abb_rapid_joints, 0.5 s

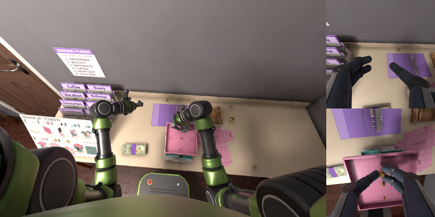R joints -16 -5 121 36 -102 118, 398 -71 236, 0 -6 -100, 0 -100 6, 3, tips 0 -10 144, 12 11 146, -12 9 146. L joints 12 -11 126 51 -87 66, 519 200 301, 70 -6 -71, -9 -100 0, 40, tips 0 29 146, 12 -28 147, -12 -28 147. Torso joints 762. Base. Camera 98 5 971, 50 4 -87, 7 -100 0
T_ROB_R: MoveAbsJ [-16.2,-4.9,121.0,35.8,-101.7,118.0], vmax, fine, tool0;
T_ROB_R: g_MoveTo 3.3;
T_ROB_R: Set_thumb [0.0,-10.4,144.4];
T_ROB_R: Set_index [11.5,10.7,146.1];
T_ROB_R: Set_middle [-11.5,9.5,146.1];
T_ROB_L: MoveAbsJ [12.4,-10.5,125.8,50.8,-86.6,65.9], vmax, fine, tool0;
T_ROB_L: g_MoveTo 39.6;
T_ROB_L: Set_thumb [0.0,28.9,145.5];
T_ROB_L: Set_index [11.5,-27.8,146.6];
T_ROB_L: Set_middle [-11.5,-27.9,146.7];
Set_torso [761.7];
Set_base [0.0,0.0,0.0];

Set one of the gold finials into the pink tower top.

T_ROB_R: MoveAbsJ [-15.1,-3.8,118.0,36.5,-100.5,116.1], vmax, fine, tool0;
T_ROB_R: g_MoveTo 0.0;
T_ROB_R: Set_thumb [0.0,-2.3,141.0];
T_ROB_R: Set_index [11.5,3.0,143.2];
T_ROB_R: Set_middle [-11.5,2.2,143.3];
T_ROB_L: g_MoveTo 39.7;
T_ROB_L: Set_thumb [0.0,28.3,145.5];
T_ROB_L: Set_index [11.5,-27.4,146.5];
T_ROB_L: Set_middle [-11.5,-27.4,146.6];
